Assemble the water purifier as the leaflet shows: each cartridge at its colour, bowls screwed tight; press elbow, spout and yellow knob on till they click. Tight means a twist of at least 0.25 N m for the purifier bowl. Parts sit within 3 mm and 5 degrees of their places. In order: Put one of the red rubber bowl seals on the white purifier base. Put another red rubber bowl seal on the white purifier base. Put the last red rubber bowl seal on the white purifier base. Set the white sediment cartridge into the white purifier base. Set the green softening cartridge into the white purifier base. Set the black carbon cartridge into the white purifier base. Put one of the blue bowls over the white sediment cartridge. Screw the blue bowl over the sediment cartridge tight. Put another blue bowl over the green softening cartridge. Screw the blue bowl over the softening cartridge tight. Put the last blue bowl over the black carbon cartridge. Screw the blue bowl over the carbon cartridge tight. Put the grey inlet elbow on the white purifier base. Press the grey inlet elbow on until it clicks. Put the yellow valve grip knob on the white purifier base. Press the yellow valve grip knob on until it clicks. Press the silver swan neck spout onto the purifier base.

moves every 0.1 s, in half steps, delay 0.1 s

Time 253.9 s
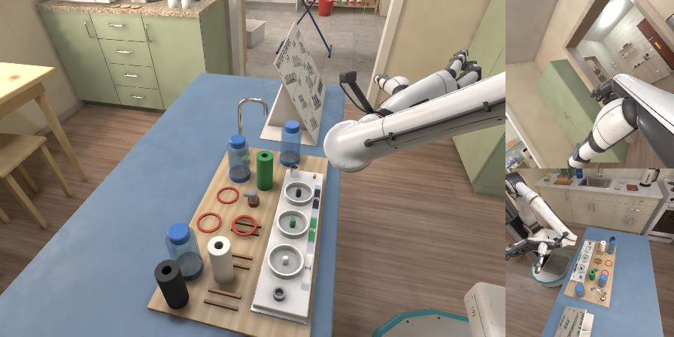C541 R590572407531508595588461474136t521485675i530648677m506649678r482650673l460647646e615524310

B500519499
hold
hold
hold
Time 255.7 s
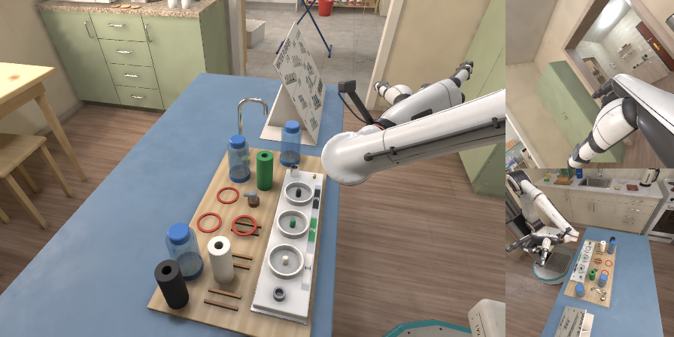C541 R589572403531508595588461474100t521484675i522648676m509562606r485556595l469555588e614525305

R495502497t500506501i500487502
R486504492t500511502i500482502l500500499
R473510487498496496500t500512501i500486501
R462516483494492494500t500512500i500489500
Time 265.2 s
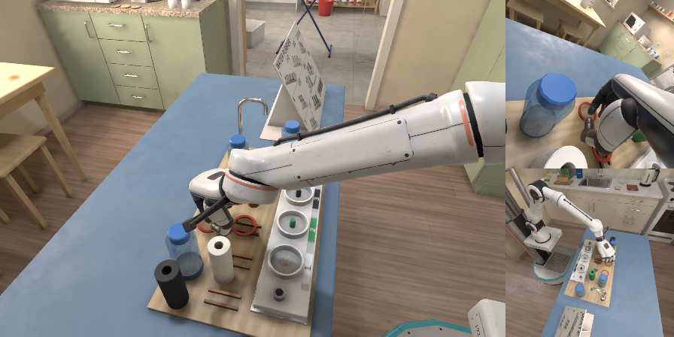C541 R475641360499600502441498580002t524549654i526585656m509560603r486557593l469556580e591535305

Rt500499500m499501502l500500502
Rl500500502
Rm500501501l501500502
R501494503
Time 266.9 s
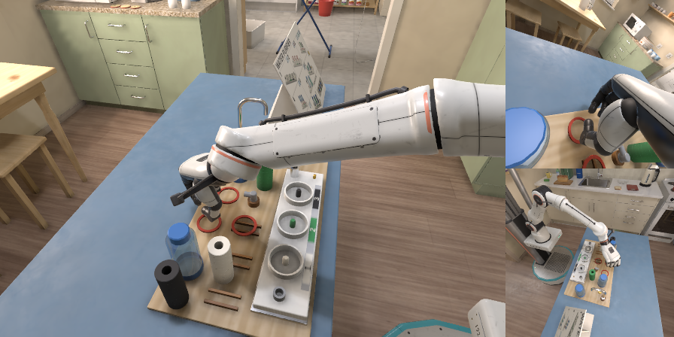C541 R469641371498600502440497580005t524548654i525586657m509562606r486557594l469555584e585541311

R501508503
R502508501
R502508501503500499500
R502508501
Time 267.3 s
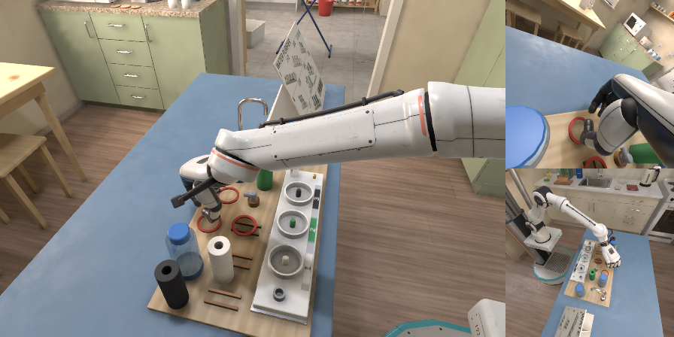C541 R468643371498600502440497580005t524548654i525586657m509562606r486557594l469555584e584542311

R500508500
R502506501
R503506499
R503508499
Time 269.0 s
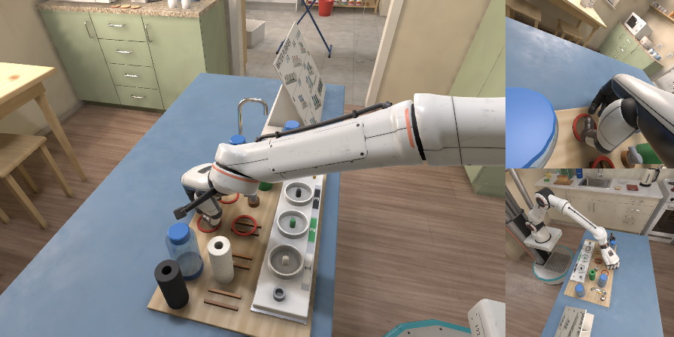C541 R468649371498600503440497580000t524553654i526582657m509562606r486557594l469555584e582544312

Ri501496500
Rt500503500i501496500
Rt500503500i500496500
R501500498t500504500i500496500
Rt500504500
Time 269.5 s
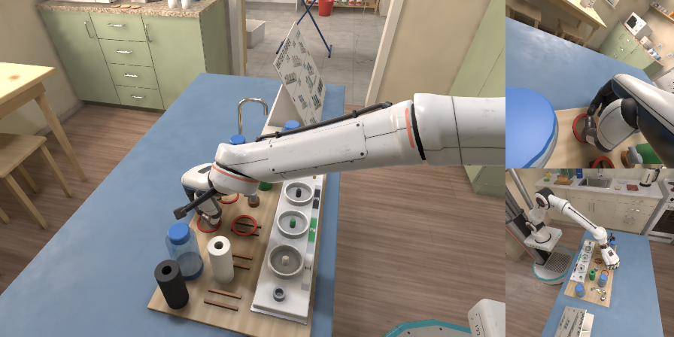C541 R468649371498600503440497580000t524556655i526577657m509562606r486557594l469555584e582544312

Rt500500499i500499499
Rt501503498i501496497m500500497r500501497l501500498
Rt501501499i501497498m500499495r500500496l501501496
R502498501r500500496
Rt500501500m500500496r500501496l500501497
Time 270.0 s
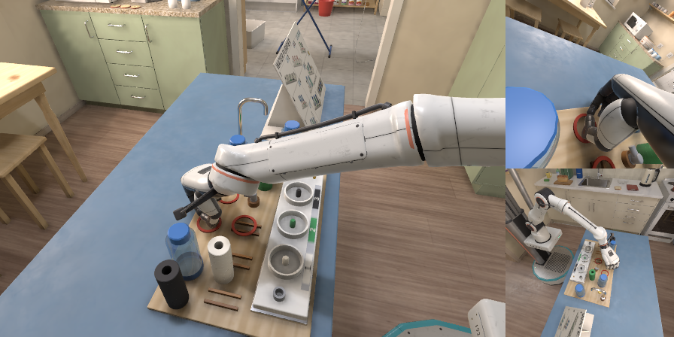C541 R468649371498600503440497580000t525558654i527576656m509561602r486557590l470556581e582544312

Rm500501497l500501497
Rm500501497r499501498
hold
Rr500501499
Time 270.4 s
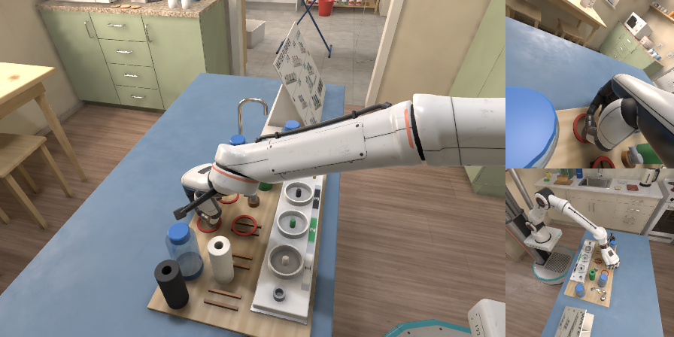C541 R468649371498600503440497580000t525558654i527576656m509562597r486558587l470557578e582544312

R503488499i500499500
R504470498t500497500i499503500m500500503r500500503l500499502
R505458496t500493500i499508500m500498505r500498505
R503460495t500491501i499510500m500498506r500497505l500500502
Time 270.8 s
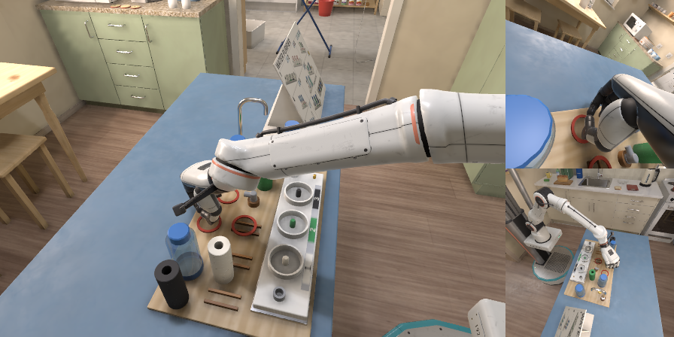C541 R469644371498600503440497580000t525554654i526579656m509561600r486558589l469556580e584542311

R502472497t500494500m500500503r500500503l500500502
Ri499503500m500501502r500500503l500500502
Rt500499500m500501502r500501502l500500502
Rl501500502
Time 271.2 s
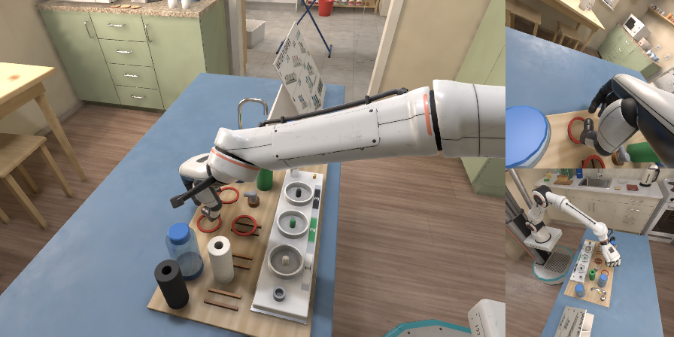C541 R469641371498600503440497580004t524548654i525586657m509561605r486557594l469557583e585541310

hold
R506494501499508502500l501499501
R512488507499526502500l500499501
R514484508498542499500l500499501
R509486505498552499500
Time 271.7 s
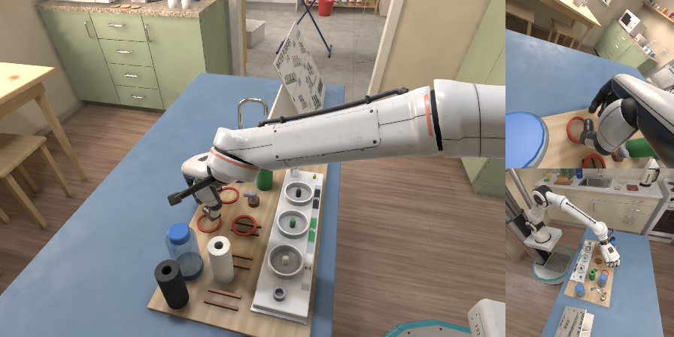C541 R470639372498600502451497587005t524548655i525586657m509561605r486557594l470556584e584542309

R506494501500548500500
R504510500501530498500
R502516501501512498500
R502510501
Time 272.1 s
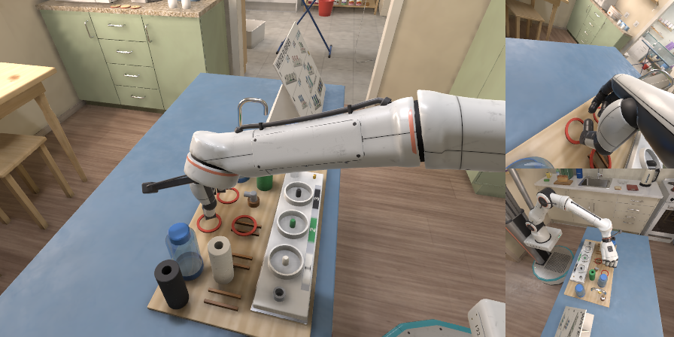C541 R471640372499600502478498597005t524548655i525587657m509561605r486557594l469555585e579546309

hold
hold
R500500500
R500504500
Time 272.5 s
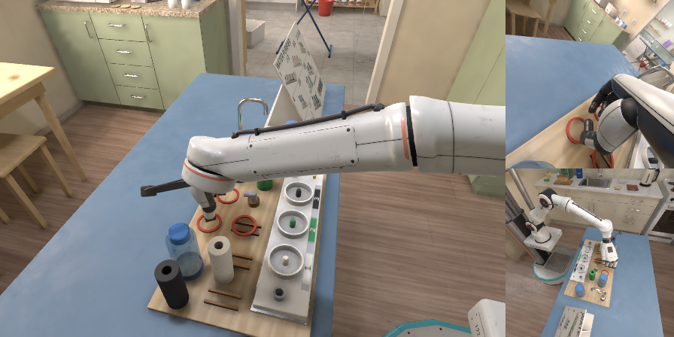C541 R471641372499600502478497598005t524548655i525587657m509561605r486557594l469555585e579546309

R500508500501500498500
R500508500
R498508499
R500510500498500499500
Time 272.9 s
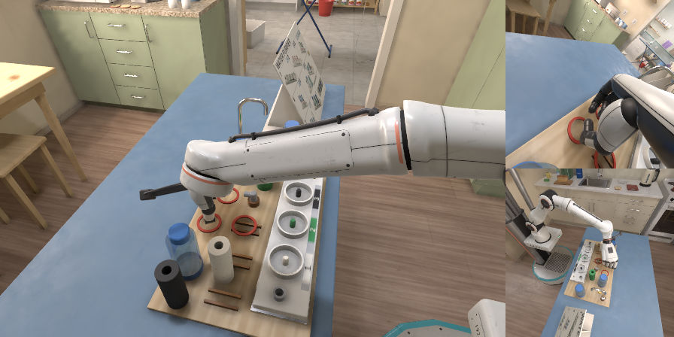C541 R471643372500600503478497598005t524548655i525587657m509561605r486557594l469555585e578547309

R500510500
R502510501
R503508499
R503508499
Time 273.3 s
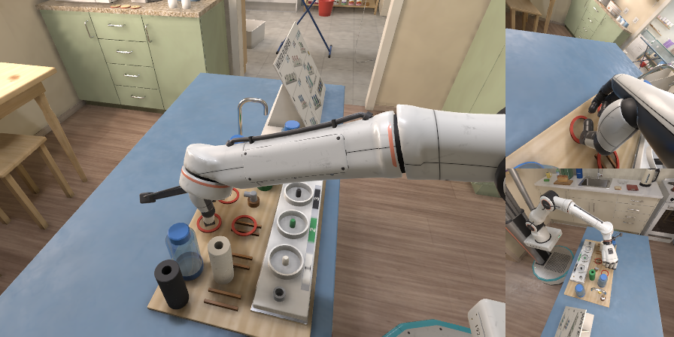C541 R471645372500600502478498598005t524548655i525587657m509561605r486557594l469555585e577548309

R502508501
R502508501
R503508499
R503510499
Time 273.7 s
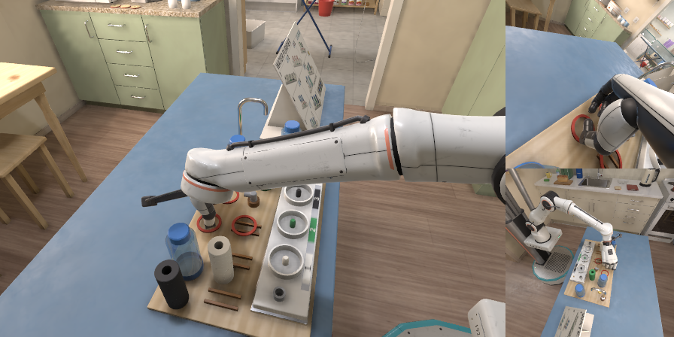C541 R471648372500600502478498598005t524548655i525587657m509561605r486557594l469555585e576549310

R502508501
hold
hold
R501498498
hold
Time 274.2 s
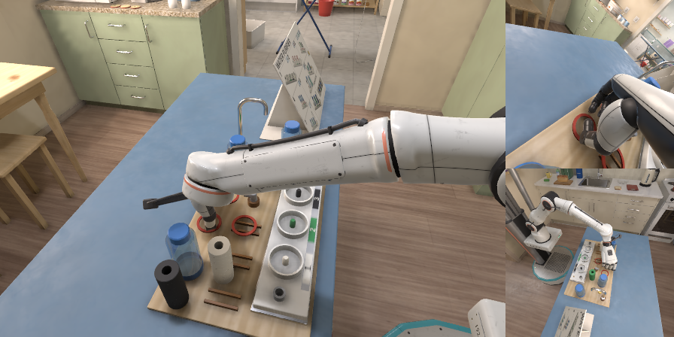C541 R471649372500600502478498598005t524548655i525587657m509561605r486557594l469555585e576549310

hold
Rt500502500i500499500
Rt500505500i501496500
hold
Rt500504500i500496500
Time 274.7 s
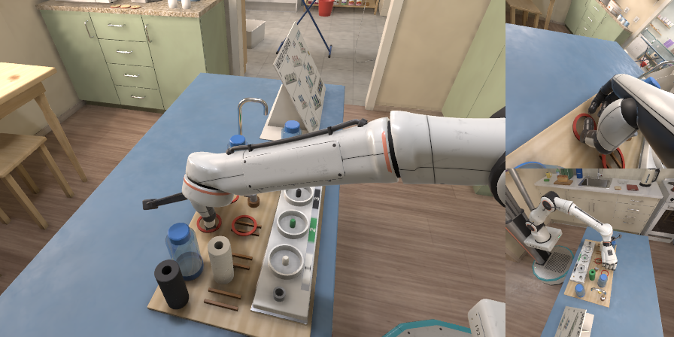C541 R471649372500600502478498598000t524552655i526583657m509561605r486557594l469555585e576549310

Rt500503500i500496500
Rt500503500i500496500
Rt500503500i501496500
Rt500504500i501496500
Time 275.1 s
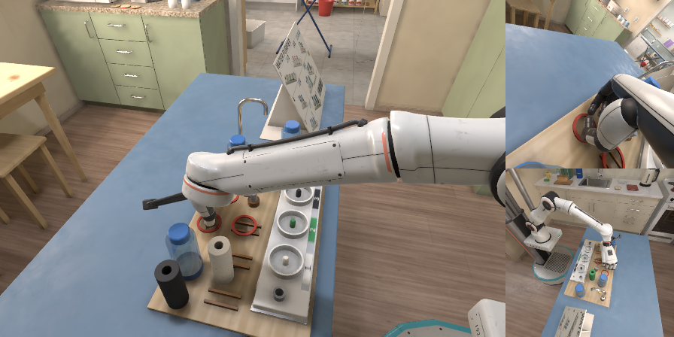C541 R471649372500600502478498598000t525556655i526579657m509561605r486557594l469555585e576549310

Rt500504500i501496500
Rt500501499i500499499r500500499
Rt500504498i500496498m500500496r500500496l501501497
Rt500502499i500497499m500499495l501501496
Rt500502499m500500495r500500496
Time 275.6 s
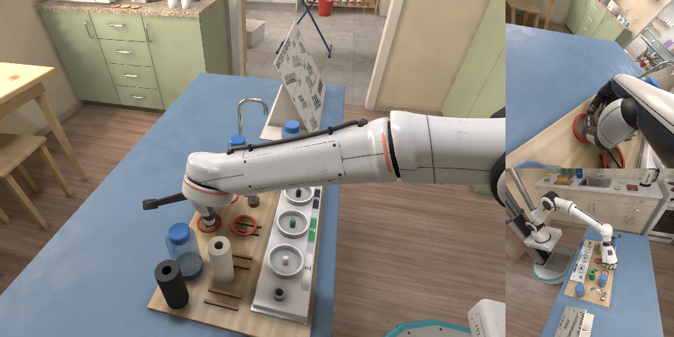C541 R471649372500600502478498598000t524559654i526576656m509561603r486557591l470556583e576549310

Rm500500496r499501496l500501497
Rm500501497l500501497
Ri500499499r500501498
Rr500501499
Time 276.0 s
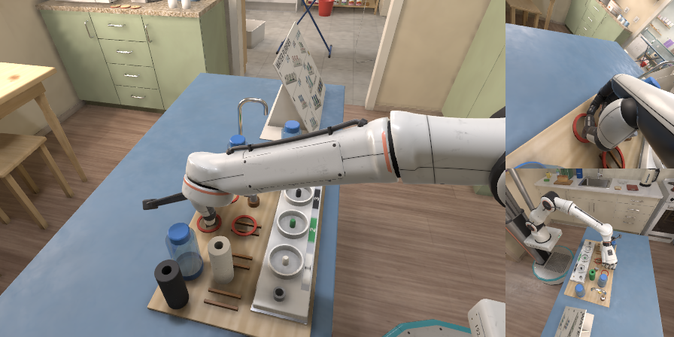C541 R471649372500600502478498598000t524558654i526576657m510562598r486558586l470557578e576549310

Rt500501499
hold
R503482499t500499499i500501499m500500501r500500501l501499501
R504464500t500495500i499505500m499500503r500500503l501499503
R506458501t500491500i499509500r500497505l501498504
R506466501t500492501i499508501m500500503r500498505l500498504
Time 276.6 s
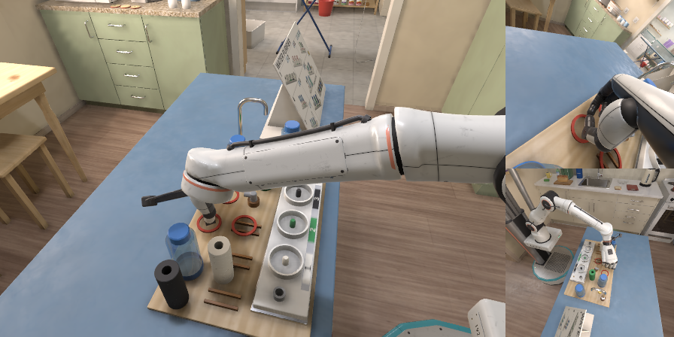C541 R471644372500600502478498598000t524555654i526579656m509562600r486558589l470556580e578547309

R503480499m500500503r500500503l500500503
Ri500502500m500500503r500501502
Rm500500503l500501501
Rm500500503
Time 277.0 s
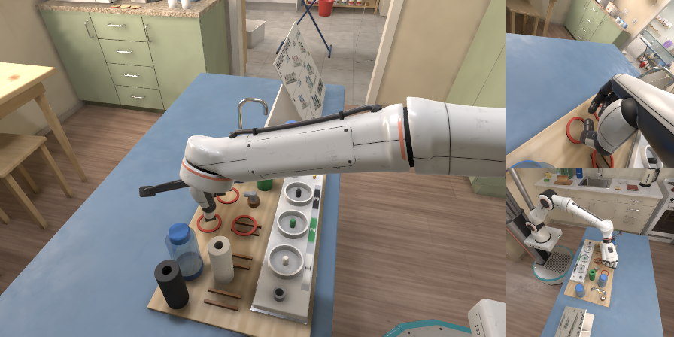C541 R471641372500600502478498598005t524548655i525586657m509562603r486557593l470555584e578546309

R502498501500498500500
R497492498502482501500
R490486494502460501500
R486484492500446500500
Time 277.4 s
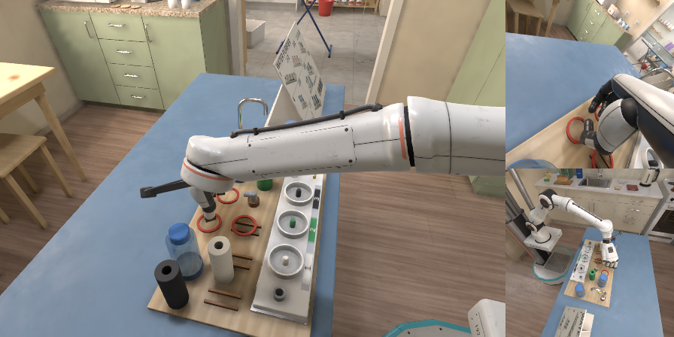C541 R470640372500600503468497595005t524548655i525587657m509562606r486557593l469556584e581544309

R488486493500440500500
R491486492499438502500
R492490493498444503500
R493494496498452503500
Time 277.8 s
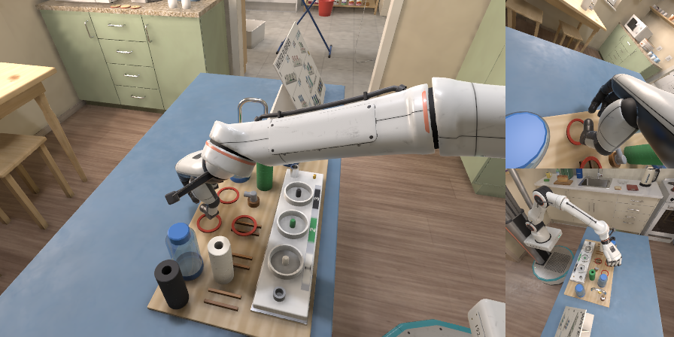C541 R467638370500600503430498572005t524548655i525587657m509562606r486557593l469556584e586540311

R492498498498458503500
R496506500498470503500
R498518499498484503500
R501516498498492503500
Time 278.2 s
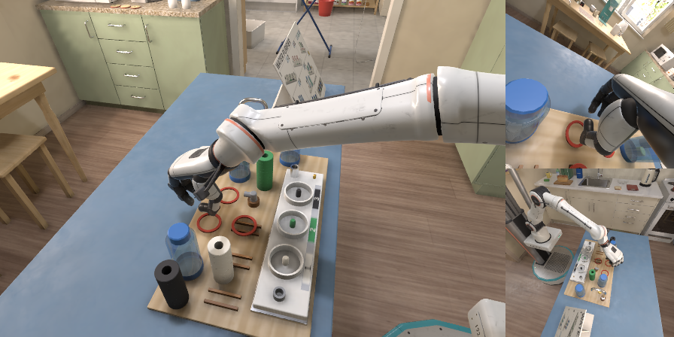C541 R466639370499600502414498550005t524548655i525587657m509562606r486557593l469556584e587541314

hold
hold
hold
hold
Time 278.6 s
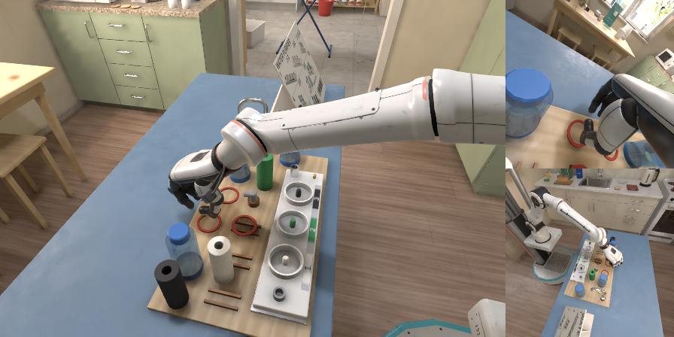C541 R466641369498600502413497548005t524548655i525587657m509562606r486557593l469556584e587541315

hold
hold
R501498498
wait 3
R503500499
R504504500
R506508501
R506508501500502500500
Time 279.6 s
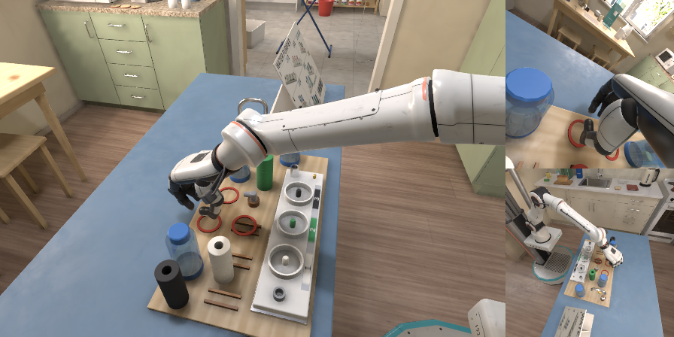C541 R466642369498600502413497548005t524548655i525587657m509562606r486557593l469556584e587541315

R506508501
R504508500
R503510499
R503510499
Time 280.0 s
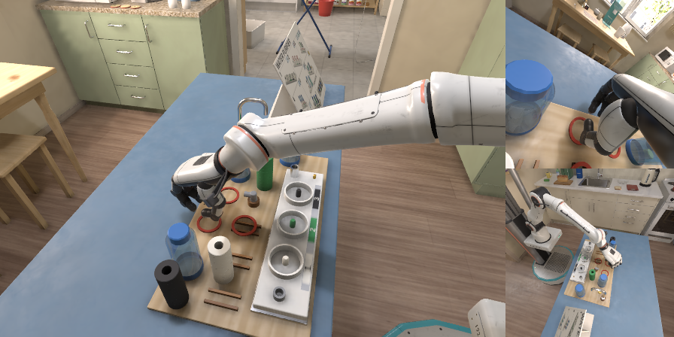C541 R467644370498600501413497549005t524548655i525587657m509562606r486557593l469556584e586541315

R503510499
R503508499
R501508498
R500510500
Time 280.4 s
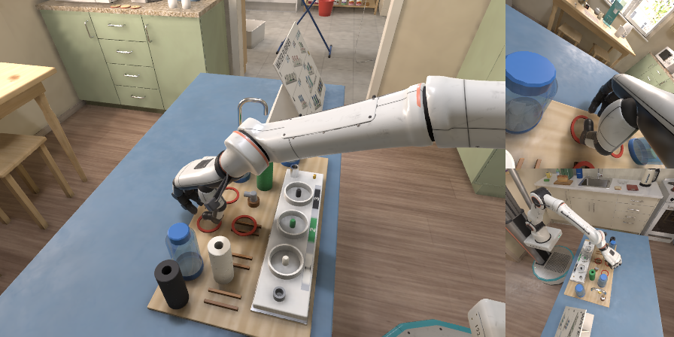C541 R467646370498600501413497549005t524548655i525587657m509562606r486557593l469556584e586542315

R502510501
R502508501500500500500
R503506499
hold
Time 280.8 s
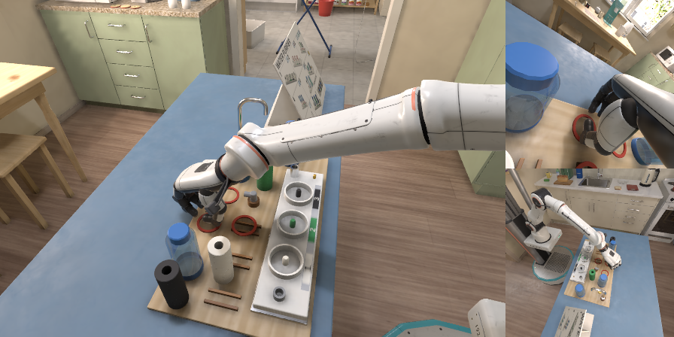C541 R467649370498600501413498549005t524548655i525587657m509562606r486557593l469556584e585543316

hold
hold
Rt500505500i500496500
hold
Rt500504500i500496500
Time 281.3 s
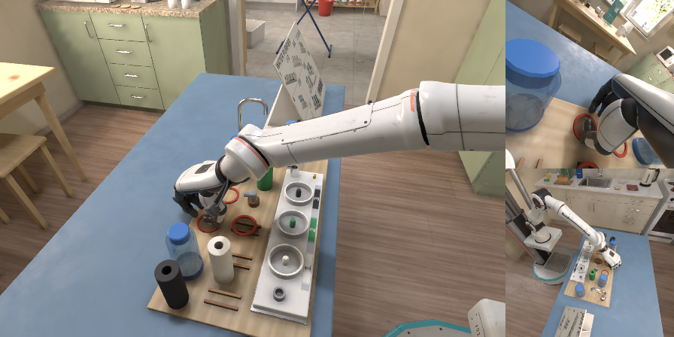C541 R467649370498600501413497549001t524551655i525585657m509562606r486557593l469556584e585543316

Rt500503500i500496500
Rt500503500i500496500
Rt500503500i501496500
Rt500504500i501496500
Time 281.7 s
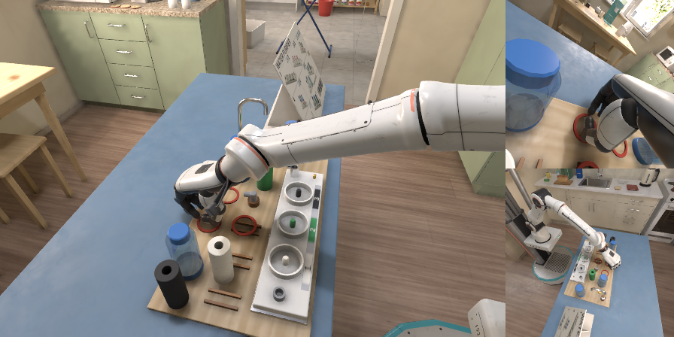C541 R467649370498600501413497549000t524555655i526580657m509562606r486557593l469556584e585543316

Rt500504500i500496500
R500500500t501501499i500499499m500500499
Rt501503498i501496498m500500497r500500498l501500498
Rt501506497i501494497m500499495r500500496l501501496
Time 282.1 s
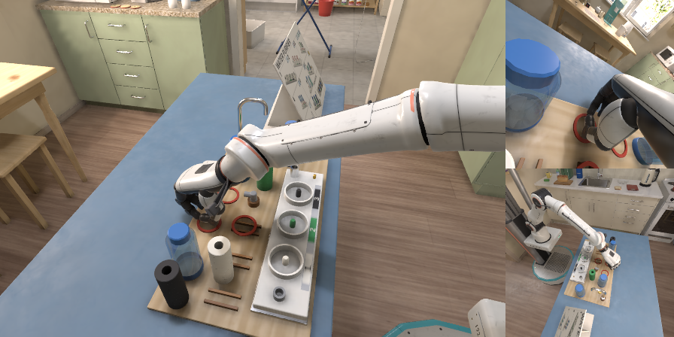C541 R467649370498600501413497549000t525558655i526577657m509562605r486557593l469556584e585543316

Rt500505498i500496498m500500495r500500496l501501496
R503498499t500501499i500499499m500500495r500500496l501501496
Rm500500495r500500496l500501497
Ri500499499m500501496r499501497l500501497
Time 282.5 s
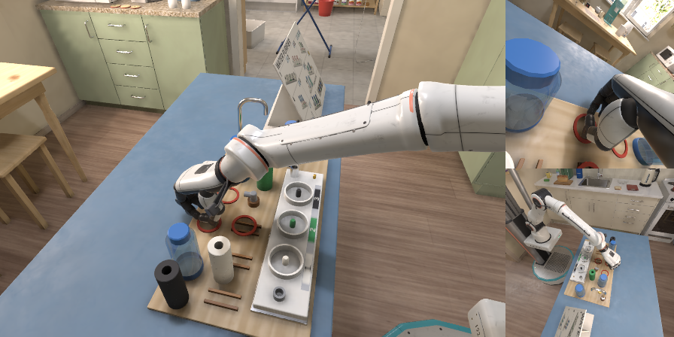C541 R467649370498600501413497549000t524559654i526576656m509562598r486557588l470557579e585543316

Rm500501498r499502498l500500499
Rm500501500
Rm500500501r500501500
R500490500t500501500i500499500
R498470499t500497500i500503500m499500503r500500503l500499502
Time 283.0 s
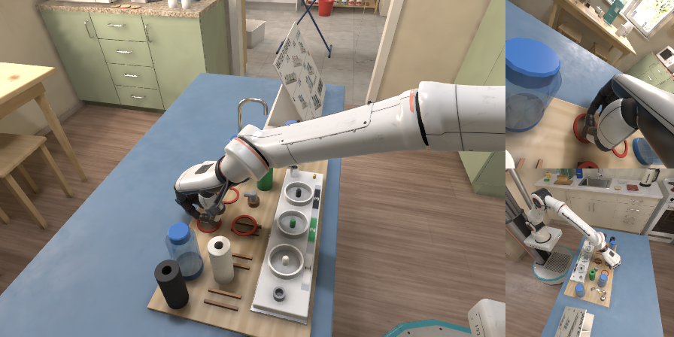C541 R467649370498600501413498549000t524558654i526576656m509563596r486559586l469557577e585543316

R495456497t500492500i499508500
R495458497t500490501i499509500m500500503r500500503l500500502
R497470498t500493501m500500503r500500503l501500502
R500486500m500500503r500500503l501500502
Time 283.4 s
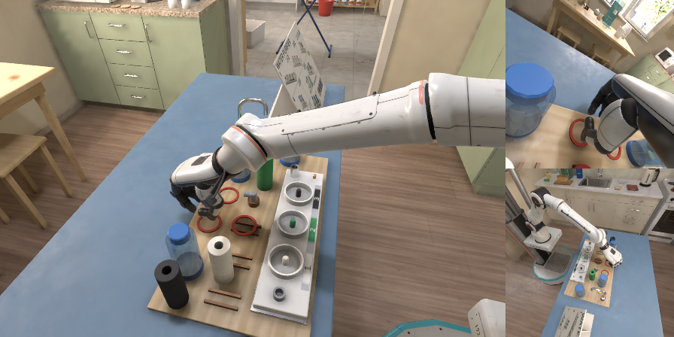C541 R466642369498600501413497549003t524550655i526585656m509562599r486558589l469557580e586541314

Rm500500503r500500503l500500502
Rm500500503l500500502
Rm500500503r500499502l500500502
hold
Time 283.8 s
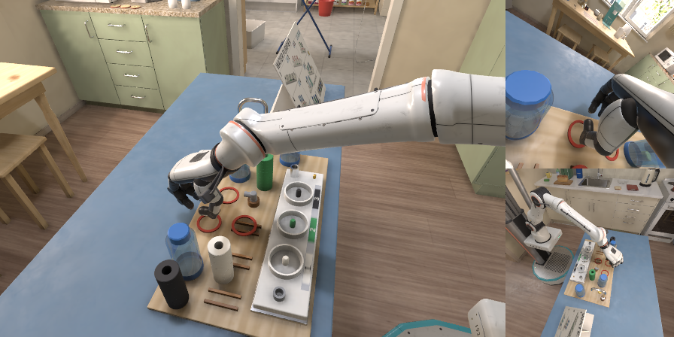C541 R465641369498600501413497549005t524548655i525587657m509562604r486558593l469556583e586541315

R503504502m500500502r500499501l501499501
R503508502l501499501
R502510504
R502508504
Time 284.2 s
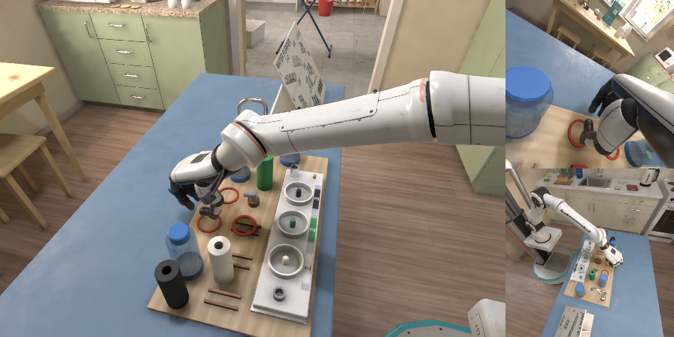C541 R466642370498600501413498549005t524548655i525587657m509562606r486557594l470555584e586542315

R502508504
R503508502
R503508502
R502508501
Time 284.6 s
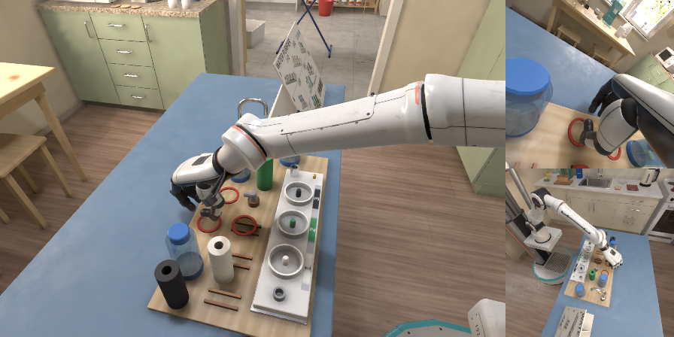C541 R466645371498600501413498549005t524548655i525587657m509562606r486557594l470555584e586542316

R501508503
R502508504
R503508502
R503508499
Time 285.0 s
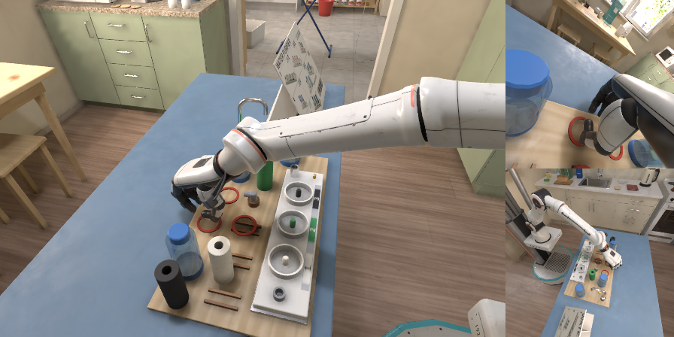C541 R466647371498600501413497549005t524548655i525587657m509562606r486557594l470555584e585543316

R503510499
R502510501
R502510501
R500508500
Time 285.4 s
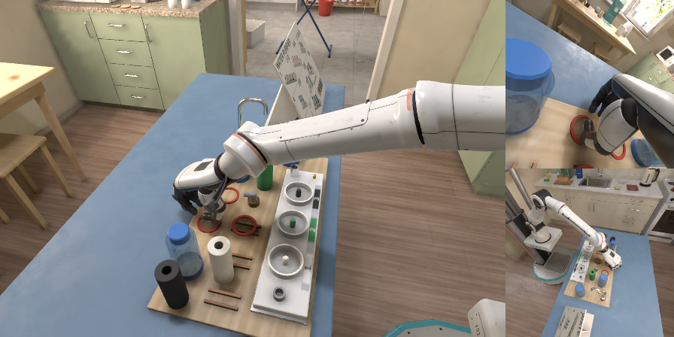C541 R466649371498600501413498549005t524548655i525587657m509562606r486557594l470555584e584544317

R501508498
R501508498
R503498499i499501500
Rt500502499i500499499m500500499r500500499
Rt501504498i501496498m500500495r500500496l500501497
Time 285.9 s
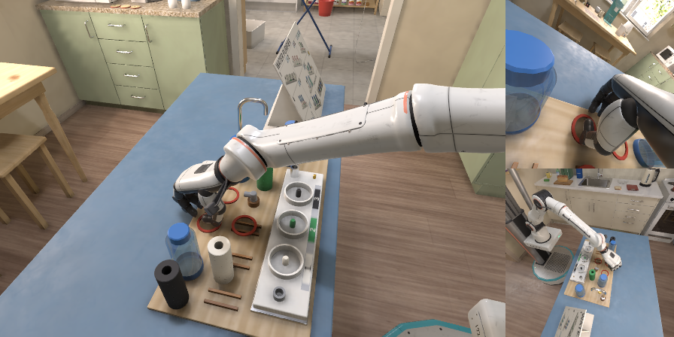C541 R466651371498600501413498549005t524548655i525587656m509562606r486557594l470555584e584544317

Rt501506498i501495498l501501496
Rm500500495r500500496
Ri500497499m500500496r500500496l501501497
Rt499496502i499503502m500499500r500500499l501500500
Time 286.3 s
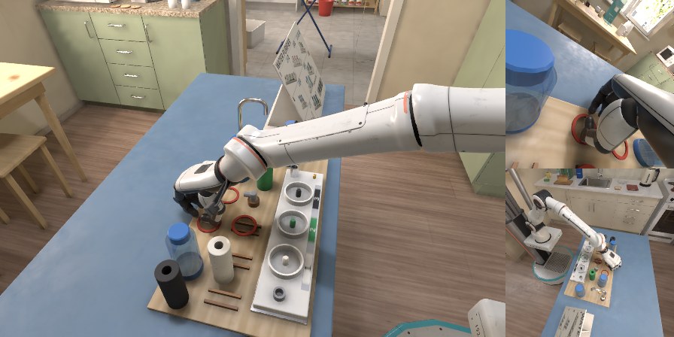C541 R466651371498600501413497549000t525554653i526582654m509562599r486557589l470556580e584544317

Rt499501502i500498503m500500507r500500506l500499505
Ri500498502
Rt500505500i501495500
Rt500504500i500495500
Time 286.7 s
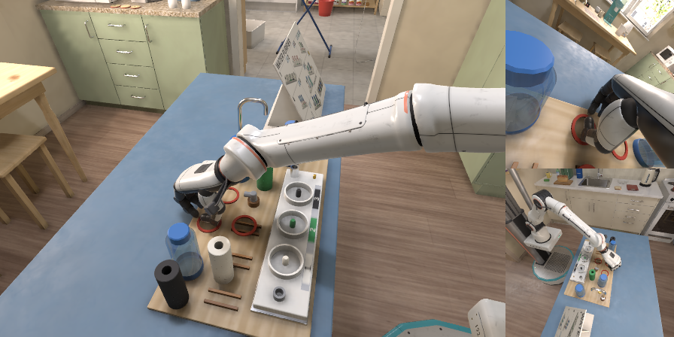C541 R466650371498600501413497549000t524554655i526580657m509562605r486557594l470556584e584544317

Rt500504500i500495500
R503500499t500499500i500499500
R503502499t501502498i501498498m499500498r500500498l500500498
Rt501504497i501496497m500499495r500500496l501500496
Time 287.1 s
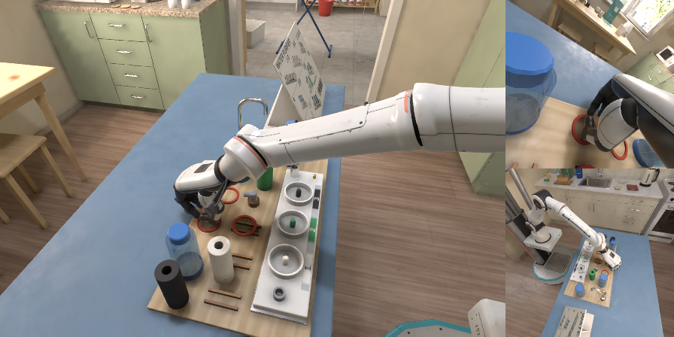C541 R466650371498600501413497549000t524556655i526578657m509562605r486557594l470556585e584544317

Rt501505497i501495497r500500496
Rt501506497m500500495r500500496l501501496
R500502500m500500495r500500496l501501496
Rm500500496r500500496
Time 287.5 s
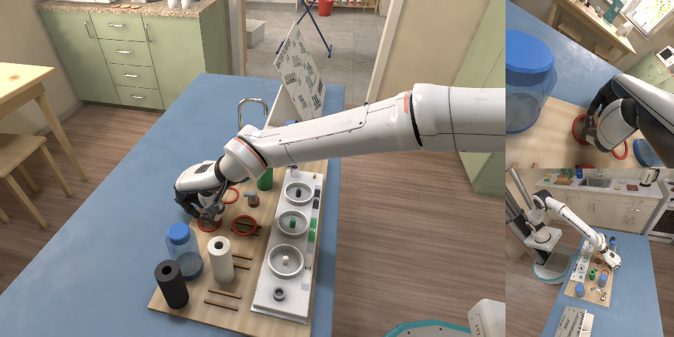C541 R466651371498600501413497549000t525556654i527578656m509562599r486557589l470556579e584544317

Rm500500496r499501496l500501497
R503500499m500500496r499501496l500501497
Rm500500496r500501496l500501497
Rm500501496r500501497l500501497
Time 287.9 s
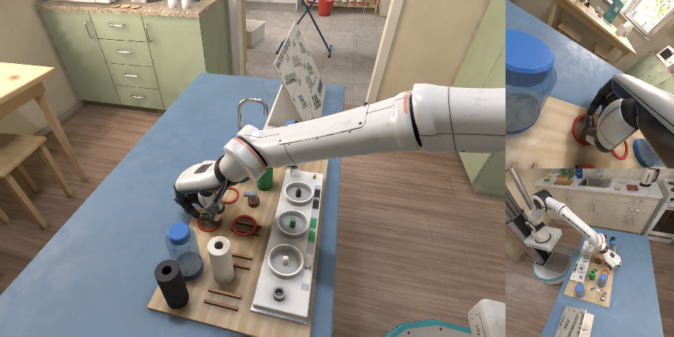C541 R466651371498600501413497549000t525556654i527578656m509562593r486557583l470558575e584544317

hold
Rm500502498r499502498l500501498
R503498499
R503488499
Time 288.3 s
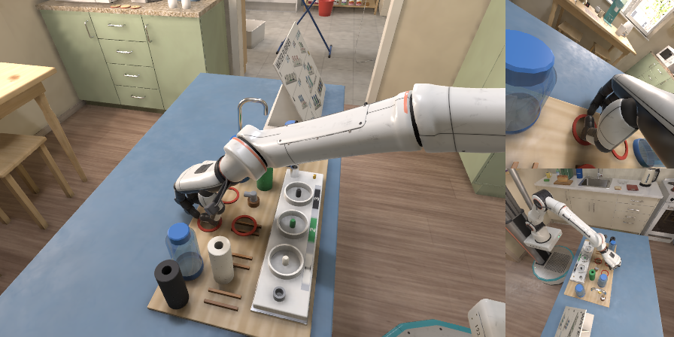C541 R466651371498600501413497549000t525556654i527578656m509563589r486559580l469559572e584544317

R504472500r500502499
R522454506502496504500
R548444513503492506500
R564446518504492509500
